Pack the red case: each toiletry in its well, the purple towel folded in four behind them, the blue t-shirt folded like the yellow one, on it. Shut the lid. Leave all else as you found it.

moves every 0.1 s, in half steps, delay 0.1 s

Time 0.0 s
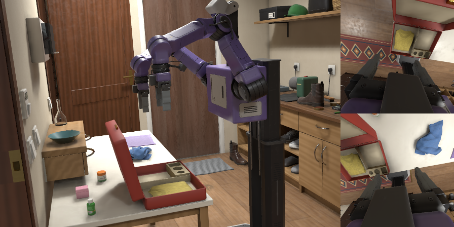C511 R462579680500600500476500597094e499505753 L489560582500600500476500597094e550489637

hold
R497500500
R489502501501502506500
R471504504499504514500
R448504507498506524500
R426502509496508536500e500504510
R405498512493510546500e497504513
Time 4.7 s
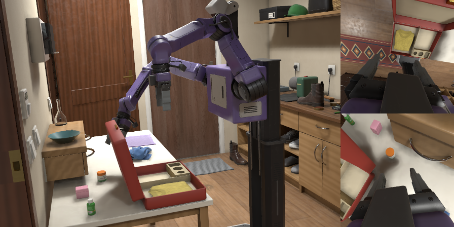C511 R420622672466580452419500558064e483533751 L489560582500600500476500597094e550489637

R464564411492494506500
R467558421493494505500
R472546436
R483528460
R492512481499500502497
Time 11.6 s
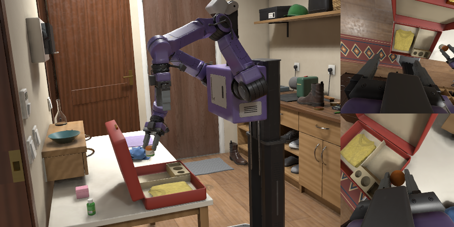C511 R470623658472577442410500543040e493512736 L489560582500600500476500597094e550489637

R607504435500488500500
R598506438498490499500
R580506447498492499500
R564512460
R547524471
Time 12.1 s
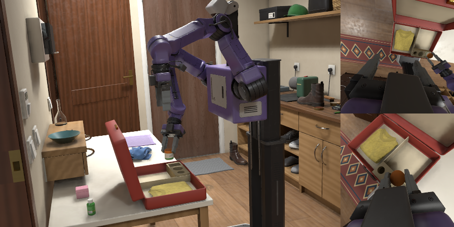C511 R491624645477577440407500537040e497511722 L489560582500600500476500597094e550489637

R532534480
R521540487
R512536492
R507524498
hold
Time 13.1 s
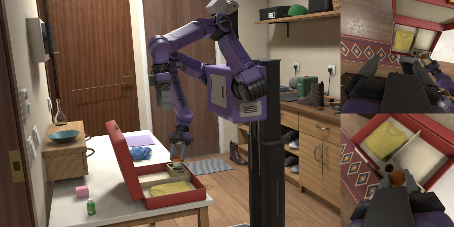C511 R497632641477577440407500536040e495518715 L489560582500600500476500597094e550489637

R500512500
R500516500
R502520501
R502524501
R500524500
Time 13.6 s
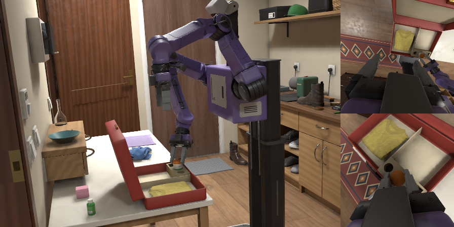C511 R497636641477577440407500536040e494522714 L489560582500600500476500597094e550489637

R500522500
R500516500
hold
hold
hold
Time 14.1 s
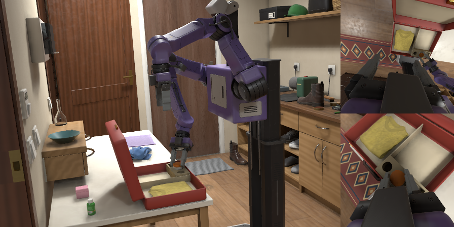C511 R497639641477576440407500536040e493525713 L489560582500600500476500597094e550488637

hold
R500504503503500500510
R500504503503500500508
R500502500
hold
hold
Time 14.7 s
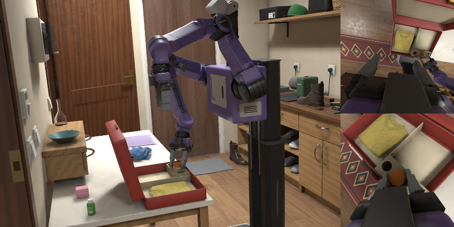C511 R497640641477577440407500536048e493524712 L489560582500600500476500597094e550489637

R500500500
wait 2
R500480500
R500458500
R500438500e517448524
R501432498498500499500e520446526 L502500501e508496491
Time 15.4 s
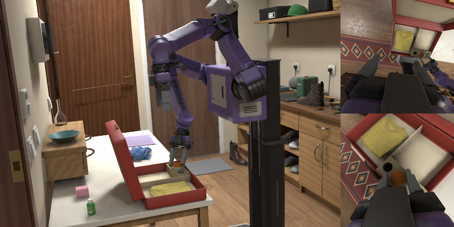C511 R497634641477577440407500536048e495519714 L489560582500600500476500597094e550489637

R502442491498500493500 L499504504500504500500e510494485
R501456480497502485505 L494512508500510500494e511492483
R503470468497504475500 L490522512500516500500e508492481
R500476459497508466503 L486530517500522500494e509492476
R500480453497508459500 L484534523500526500500
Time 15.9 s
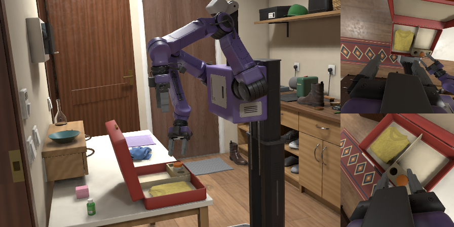C511 R498625637485578439408512538055e497513718 L487563584500600500484500599084e552487633

R498480455497510456500 L483536524500530500496
R495478462499510458500 L483536524500530500500
R492478475503512461500 L482536522500530500497
R485476487508512465500 L482536522500528500500
R483476496513512469500 L485534521500526500496
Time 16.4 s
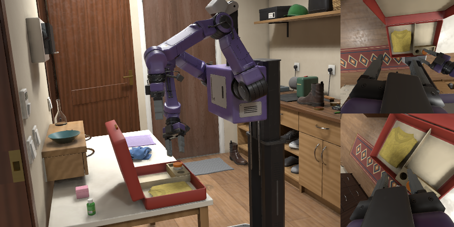C511 R496620630505580440420538546055e499512717 L484571589500600500506500600077e550488631

R477474502518514471500 L486534520500526500500
R476476507522516474500 L486532520502524501500
R482482506517512483500e534482474 L489522514502518501500
Re500500500
R496498502e476510519 L497502503
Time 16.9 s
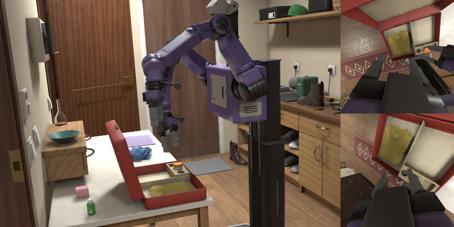C511 R492616630513585449431545557055e507507711 L481577592500600500521500598073e548489630

Re467514527
Re467516527
R500498500500500500500e470518527
Re471518526 L501500498500500500496
R492494504507504495500 L497508503500506500500
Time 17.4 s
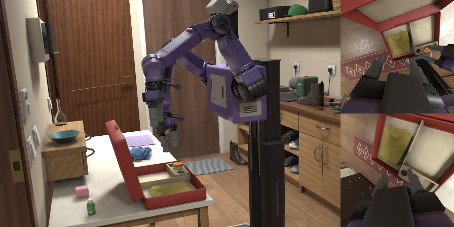C511 R492616631513585450432545557055e500510716 L481577592500600500521500598069e548489630

R481484508516510490500 L491518511500514500496
R470476512524518486500 L488528518500520500500
R464472512526520488500e526484480 L485530519500522500497
R462470515526522493500e529482480 L488530518500524500500
R457470521525524497500e533480478 L486530517500524500496
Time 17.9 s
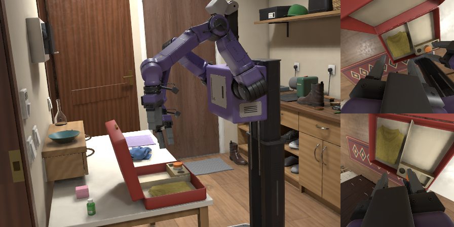C511 R486611633515591461442540571055e503508714 L479582595500600500534500594062e546490629

R452466528527528502500e540476476 L486530520499524502500
R448464532527530504500e538478479 L486530520500524500497
R443460538529532506500e529482487 L486530520500524500500
R439460543530534504500e515490497 L485530519500524500497
R439460546530536504500e503496503 L485530519500522500500
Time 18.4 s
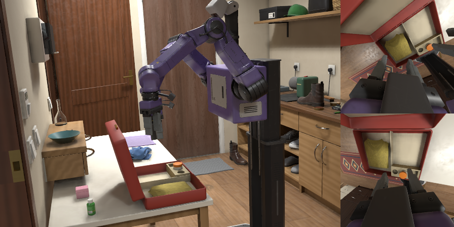C511 R475603640507597478460523589055e510504711 L476589599500600500551500586052e542492628

R441460547530536504500e495502506 L486528517500522500500
R446464544527532504500e489504507 L490524515500520500500
R453468539525528505500e486506507 L491522514500516500497
R463474532517522504500e489506504 L492516509500512503500
R474482522513516503500 L494512508500508503500
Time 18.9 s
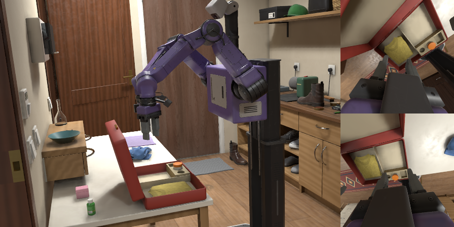C511 R464596649501600496481504598055e508504712 L473594602500600500562500578049e539494628

R486490514509510502500 L496506505500506500500
hold
R499498502
hold
L502500501
hold
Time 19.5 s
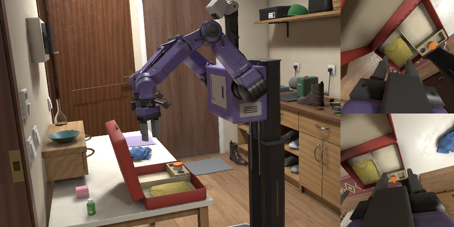C511 R462595651500600500486500599055e508505711 L473595603500600500564500577049e539494627

R500498500 L502498501
R500490500e499490502 L500488500e499488504
R500474500e499474502 L500474500e499474504
R500456500e499458502 L500454500e500458503
R502440501e503448503 L500440500e504448501
R502440501e502446501 L500440500e504446501
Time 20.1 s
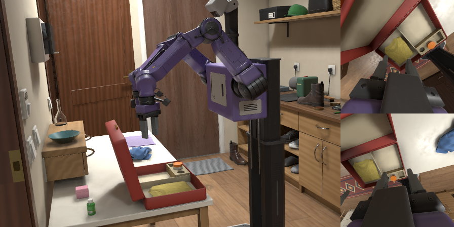C511 R462590651500600500485500599055e508499712 L473589603500600500564500577049e539488628

R500442500e502446501 L500444500e503446500
R500446500e500448500 L500448500e500446500
R498446499e500448500 L500448500e500446500
R500448500e500448500 L500448500e500446500
R500450500e500448500 L502448501e500448500
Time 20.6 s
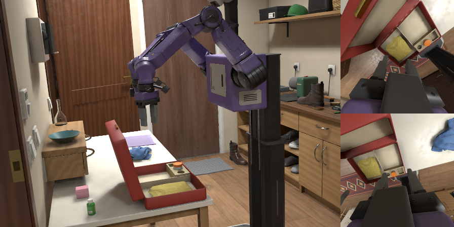C511 R462577651500600500485500599055e509487712 L473577603500600500564500577049e539477628

R502456501e498450499 L502454501e497450500
R500468500e497458497 L500466500e496458499
L500484500
R500494500
hold
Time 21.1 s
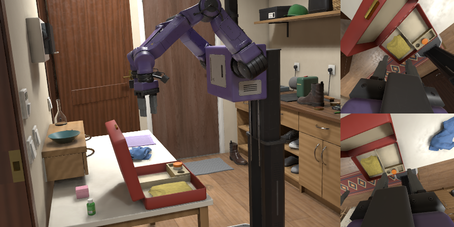C511 R462570651500600500485500599055e508480712 L473570603500600500564500577049e539469628

hold
hold
hold
hold
B505500501
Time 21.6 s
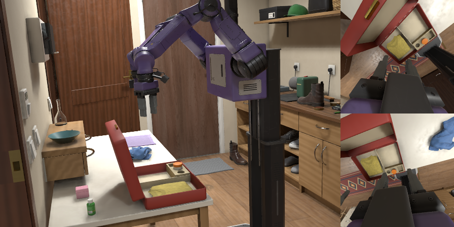C511 R462570651500600500485500599055e508480712 L473570603500600500564500577049e539469628

B514500504
B526500508
B538500511
B548501514
B555501517
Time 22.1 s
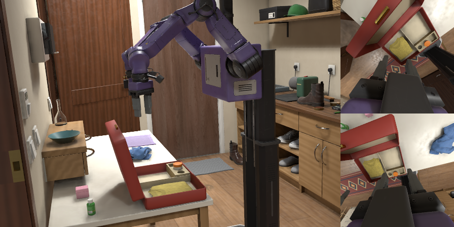C511 R451569645500600500483500599055e492480705 L463569598500600500562500578049e526469623

B561501517
B565501517
B566501519
B565501519
B562501517
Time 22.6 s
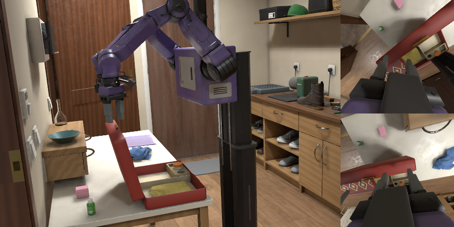C511 R421570627500600500476500597055e459480690 L437570580500600500557500582049e497469610

B556501516
B548501514
B539501511
B528500507
B516500503
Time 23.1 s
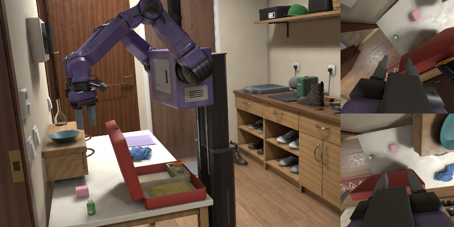C511 R399570611500600500471500596055e435480678 L417570565501600500552500585049e478469599

hold
hold
hold
hold
hold
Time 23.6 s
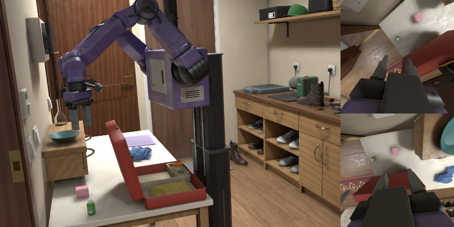C511 R398569610500600500471500596055e434480677 L416569564500600500552500585049e477469599

hold
hold
hold
R501508498 L502508501500508500500
R498522496e486514499 L499522502500516500500
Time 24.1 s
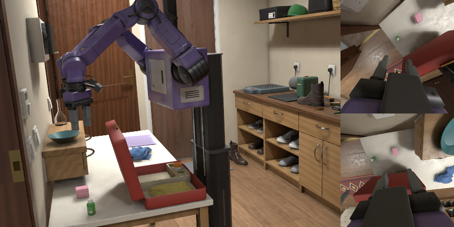C511 R398570610500600500471500596055e434480677 L415570564500600500552500585049e477469598

R495546491e475528493 L496544499500528500500
R495562488e475536487 L494562501500538500500
R496578486e474544481 L494576501500542500500
R496584489e468550482 L496584502500540500500
R498586490e471550484 L497584500499530502500
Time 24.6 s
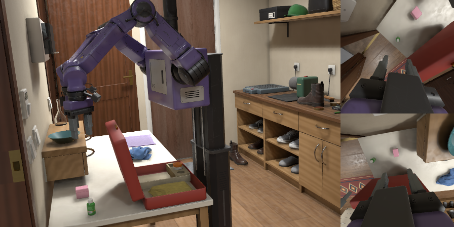C511 R397581608500600500471500596055e429488674 L414581564500600500571500571049e472474593

R499586494e476550483 L497586503499520502500
R498590499e473554486 L497590503
R500596500e473560486 L500598503
R500606500e470570489 L503606503
R500612500e470580489 L503612503
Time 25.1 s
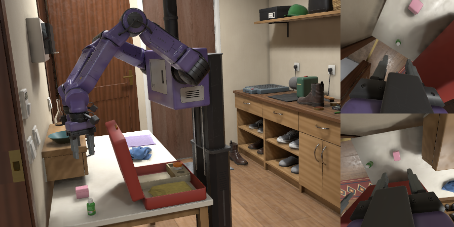C511 R396601607500600500471500596055e422501671 L414601565500600500578500562049e463484589

R500614500e477582487 L502612501
R500610500e478586492 L502610501
R502600501e486578491 L503600503
R502586501e492570491 L503586503
R502566501 L502564504
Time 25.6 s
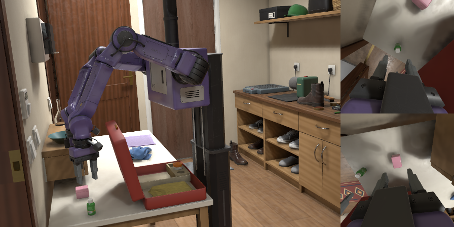C511 R396624607500600500471500596055e418518668 L414624565500600500578500562049e455500585

R501546498 L502544501
R500524500 L502524501
hold
hold
hold
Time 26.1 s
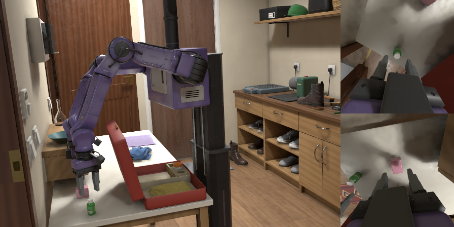C511 R396632607500600500471500596055e419523667 L415632565500600500578500562049e453505585

L500500500
hold
R500504500 L500504500
R500514500 L500512500
R500528500 L500526500
R501540498 L500542500
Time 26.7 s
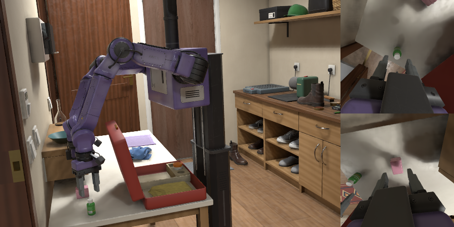C511 R396634607500600500471500596055e419525667 L415634565500600500578500562049e453506584

R501550498e497554503 L500552500
R500556500 L500556500
R499552502 L500552500
R500542500 L500542500
R500528500 L500526500
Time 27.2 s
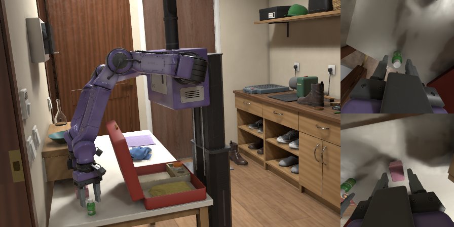C511 R396645607500600500471500596055e419536667 L415645565500600500578500562049e451516583

L500514500
hold
hold
hold
R500500500500500500497 L502498501500500500497
hold
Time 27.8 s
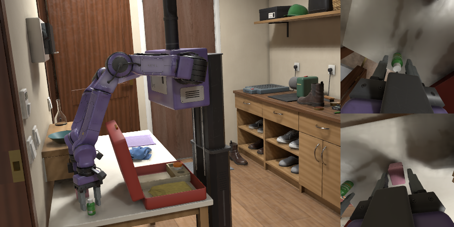C511 R396647607500600500471500596055e420538667 L414647565500600500578500562049e450518583

R500500500500500500497 L500500500500500500497
L500500500500500500497
R500500500500500500497 L500500500500500500497
L500500500500500500497
R500498500500500500497 L500500500500500500497
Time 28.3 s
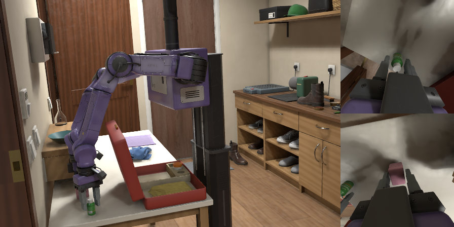C511 R396647607500600500471500596046e420538667 L415647565500600500578500562041e450517583

L500500500500500500497
R500498500500500500497 L500500500500500500497
R500500500 L500500500500500500497
R500500500500500500497 L500500500500500500497
L500498500500500500497
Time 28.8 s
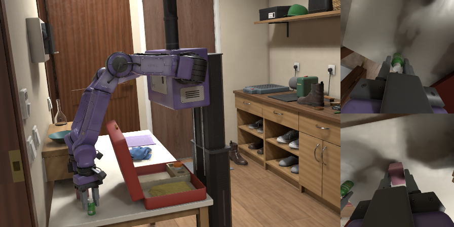C511 R396646607500600500471500596038e420538667 L415647565500600500578500562033e450518583

R502500501500500500497 L500498500500500500497
L500498500500500500497
L502500501500500500497
R500500500 L500500500500500500497
hold
L500500500500500500497
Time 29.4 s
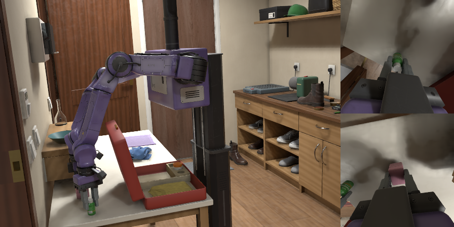C511 R396646607500600500471500596038e420537667 L415646565500600500578500562029e450517583

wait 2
R500484500 L500484500
R500466500 L500466500
R498442499 L500444500
R502428501 L502428501
R502418501 L502418501
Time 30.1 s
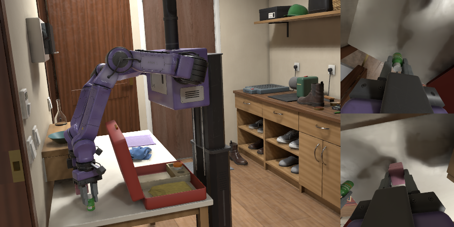C511 R396639607500600500471500596038e418530667 L415639565500600499578501562028e452510583

R502414501e489430517 L500412500
R500408500 L500408500
R500402500 L498402499e529426518
R500396500 L500398500e532426521
R499394502 L500394500e538426520
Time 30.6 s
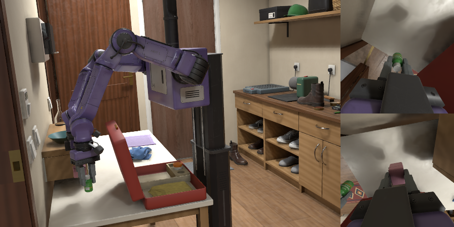C511 R396619607500600500471500596038e417514671 L414619565500600499578501562028e457494586

R500390500 L501390498e542428519
R499390502 L501390498e543432520
R500390500 L501392498e546436520
R502392501 L500392500e546442520
R500388503 L501388498e550444521
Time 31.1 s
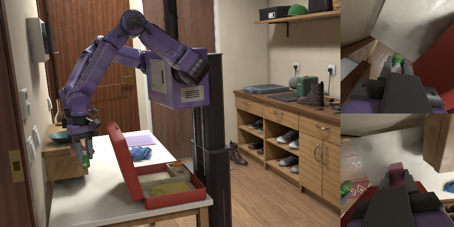C511 R396595607500600500471500596038e419499677 L414595565500600499578501562028e467479590

R501382506 L501382498e553446520
R500376510 L504378498e556448520
R500380513 L504380498e554454519
R500398513 L504398498e545464514
R500424510 L504422498e534476509
